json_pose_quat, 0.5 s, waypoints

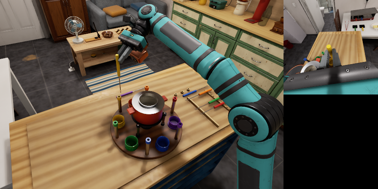R 780 203 348, -23 82 -53, 96 27 0, 12. Camera 223 486 726, 59 -43 -68, -57 -82 3
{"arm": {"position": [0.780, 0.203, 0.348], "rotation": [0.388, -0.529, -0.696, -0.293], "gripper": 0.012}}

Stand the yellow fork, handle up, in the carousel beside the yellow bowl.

{"arm": {"position": [0.785, 0.207, 0.333], "rotation": [0.398, -0.529, -0.685, -0.303], "gripper": 0.000}}
